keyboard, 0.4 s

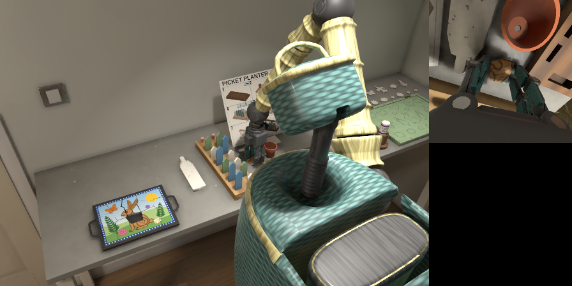R 164 1030 1173, 0 100 0, 54 0 -84, 53. Base. Camera 1057, 0 63 78, 100 1 0

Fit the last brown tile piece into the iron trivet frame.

> a1 f6
